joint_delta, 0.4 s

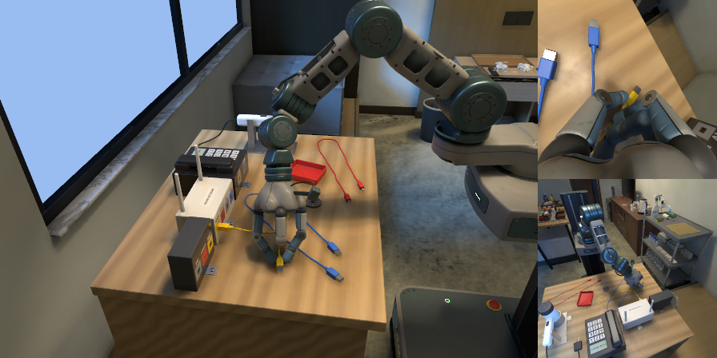R joints -9 0 47 96 -36 32 19, 596 260 22, -9 49 -87, 98 18 0, 9, tips 0 -10 159, -16 0 127, 0 19 159, 23 0 96. Torso joints 564. Camera 493 912 638, 16 -83 -54, -99 -17 -3

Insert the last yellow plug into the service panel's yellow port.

R483516412571525455609491t500513493i496500496m500483492r501500502
